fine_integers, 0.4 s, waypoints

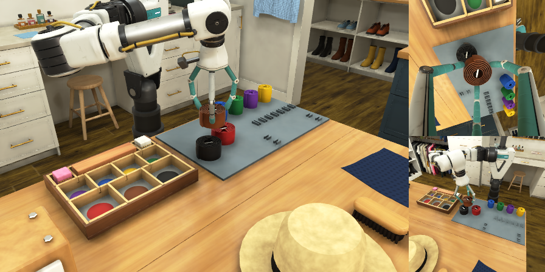R 491 -258 134, -8 16 -98, -48 86 18, 71, tips 0 -41 199, 37 21 199, -36 21 199. Base. Camera 937 -999 543, -47 73 -49, 84 54 -1
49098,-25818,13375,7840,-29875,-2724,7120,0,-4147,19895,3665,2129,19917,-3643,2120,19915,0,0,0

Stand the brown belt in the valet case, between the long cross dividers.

46966,-37245,13452,7827,-29840,-2650,5625,0,-3061,19751,2275,1284,19655,-2237,1283,19656,7,21,-1
